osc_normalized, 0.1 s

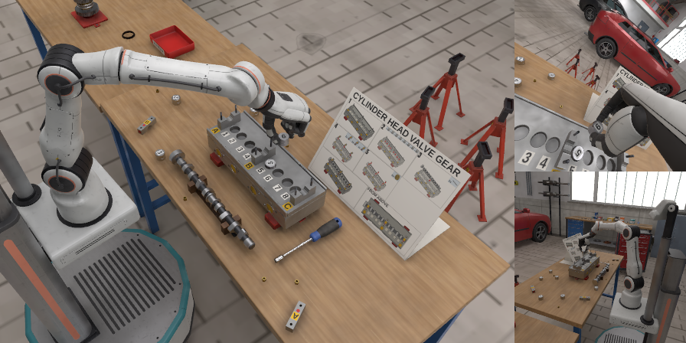R 573 -353 199, 1 0 -100, 98 -22 1, 13, tips 21 43 176, 22 90 178, 10 64 89, -15 61 79, -31 59 72. Base. Camera -123 -1041 1178, 43 49 -76, 75 -66 0

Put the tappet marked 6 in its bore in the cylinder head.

[-0.087, -0.059, -0.082, 0.003, -0.001, 0.061, 1.00, 0.000, 0.000, 0.000, 0.000, 0.006, 0.003, 0.000, 0.000, 0.000, 0.000, 0.000, 0.000, 0.000, 0.000, 0.000, 0.000, 0.000, 0.000]
